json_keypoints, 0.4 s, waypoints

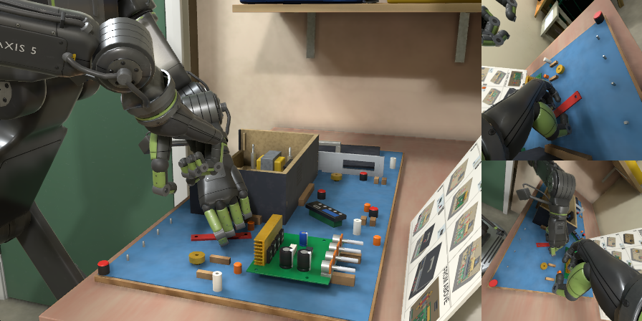R 422 -241 138, 0 0 -100, 26 97 0, 13, tips 17 27 106, 17 67 107, 7 43 74, -10 40 66, -21 39 60. L 430 -110 8, 20 13 -97, -43 90 3, 15, tips 17 -25 107, 17 -68 106, 6 -44 74, -10 -41 66, -21 -39 60. Base. Camera 736 -857 390, -33 90 -29, 94 35 -1
{"right": {"points": [422.6, -241.3, 257.6, 418.1, -257.4, 137.6, 426.8, -225.2, 137.6], "thumb": [17.4, 26.9, 106.5], "index": [17.5, 67.3, 107.4], "middle": [6.6, 43.1, 74.3], "ring": [-9.5, 40.2, 66.0], "little": [-21.0, 39.5, 59.6]}, "left": {"points": [405.7, -125.5, 124.8, 422.2, -93.6, 8.9, 437.5, -125.5, 7.7], "thumb": [17.5, -25.3, 106.7], "index": [17.4, -67.8, 106.3], "middle": [6.4, -43.7, 74.2], "ring": [-9.6, -40.6, 66.1], "little": [-21.4, -39.0, 59.7]}, "base": [0.0, 0.0, 0.000]}

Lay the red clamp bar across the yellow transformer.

{"right": {"points": [422.9, -241.5, 257.3, 418.5, -257.5, 137.3, 427.1, -225.4, 137.3], "thumb": [17.4, 27.0, 106.4], "index": [17.5, 67.3, 107.3], "middle": [6.6, 43.1, 73.6], "little": [-21.3, 39.9, 58.9]}, "left": {"points": [405.2, -125.1, 119.1, 422.8, -95.6, 3.1, 435.3, -121.8, 2.0], "thumb": [17.4, -30.2, 106.5], "index": [17.4, -64.5, 108.0], "middle": [6.4, -43.7, 74.3], "ring": [-9.6, -40.6, 66.2], "little": [-21.5, -39.1, 59.7]}, "base": [-0.1, 0.0, 0.000]}
